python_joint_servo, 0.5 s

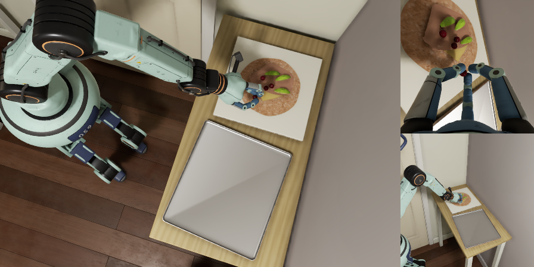R joints -35 25 115 1 -17 53, 492 370 82, 60 47 -64, 79 -49 37, 10, tips 0 -12 147, 9 6 145, -13 9 147. Torso joints 253. Base. Camera 567 -29 1036, -15 20 -97, 82 58 0
arm.servo_j([-0.605, 0.428, 2.012, 0.016, -0.295, 0.934])
arm.gripper.move(0.010)
arm.move_thumb(0.000, -0.012, 0.147)
arm.move_index(0.009, 0.006, 0.145)
arm.move_middle(-0.013, 0.009, 0.147)
torso.move(0.253)
base.move(0.000, 0.000, 0.000)

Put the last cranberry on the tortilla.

arm.servo_j([-0.724, 0.544, 1.955, 0.231, -0.357, 0.787])
arm.gripper.move(0.000)
arm.move_thumb(0.000, -0.008, 0.145)
arm.move_middle(-0.009, 0.004, 0.145)
